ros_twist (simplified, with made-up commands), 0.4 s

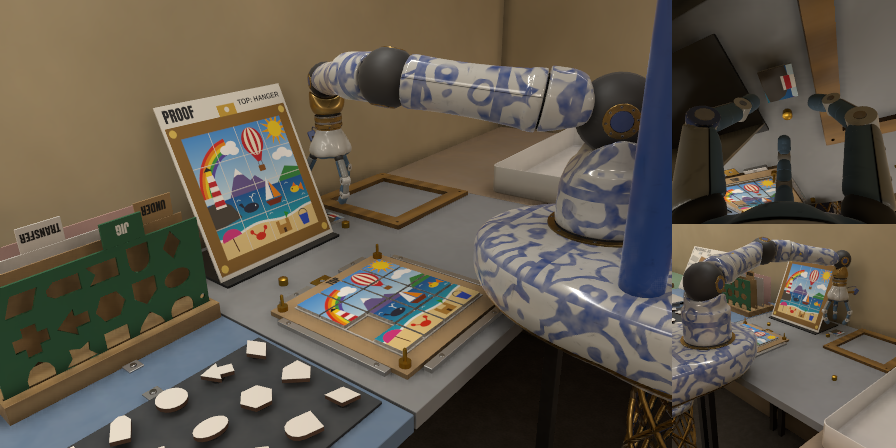R 659 22 891, -2 0 -100, -69 -72 1, 62, tips 0 -39 147, 34 20 147, -34 20 146. Base. Camera -301 825 1321, 71 -60 -37, -66 -75 -6

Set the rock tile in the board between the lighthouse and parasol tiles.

twist: {linear: {x: 0.034, y: 0.011, z: -0.071}, angular: {x: -0.01, y: -0.01, z: -0.01}}
gripper: {position: 0.061}
thumb: {thumb_x: 0.000, thumb_y: 0.006, thumb_z: 0.000}
index: {index_x: -0.005, index_y: -0.004, index_z: 0.000}
middle: {middle_x: 0.003, middle_y: -0.003, middle_z: 0.000}
cmd_vel: {linear: {x: 0.000, y: 0.000}, angular: {z: 0.000}}
